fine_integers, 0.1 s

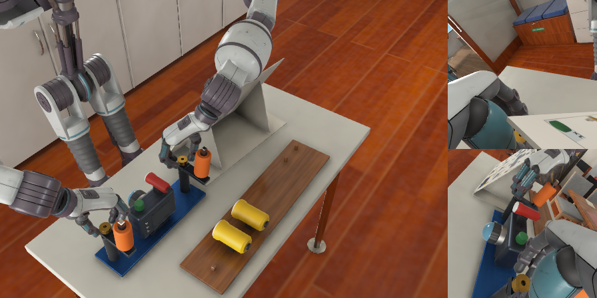R 478 -368 155, 1 0 -100, 32 95 0, 28, tips 20 33 153, 34 82 154, 8 80 154. L 478 -68 155, 0 1 -100, 55 83 1, 27, tips 21 -33 153, 34 -80 154, 8 -82 154. Base. Camera 1124 -718 1080, -43 57 -70, 80 60 0
47805,-36801,15536,5125,30912,-40,2818,2028,3269,15304,3381,8240,15438,849,8015,15384,47843,-6833,15519,-9088,-30027,-145,2729,2119,-3342,15298,3416,-8028,15401,821,-8196,15398,0,0,0

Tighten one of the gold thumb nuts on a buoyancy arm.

47935,-36828,15536,89,31390,-118,2729,2038,3350,15301,3384,8173,15436,854,7977,15378,47813,-6778,15614,-4287,-31135,-52,2759,2134,-3322,15208,3416,-8046,15400,815,-8255,15395,-15,15,3
